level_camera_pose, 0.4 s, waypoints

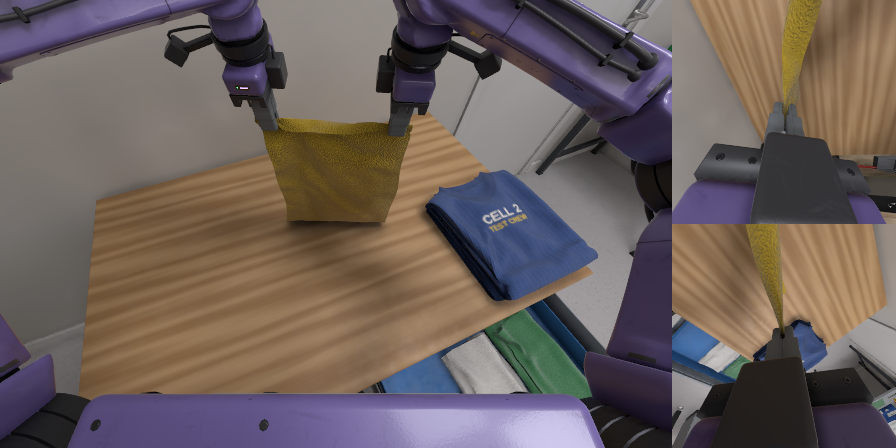R 104 290 397, 1 98 20, 9 -20 98, 4. L -116 291 415, 2 98 20, -8 20 -98, 7. Base. Head 0 56. Camera 1481, 0 83 56, 100 0 0
R526572349501598520509480598004 L471573354502598520492520402007 B500500500 E500500

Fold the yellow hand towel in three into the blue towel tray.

R527558345501598520508480598000 L472558347502598519493519402007 E501499
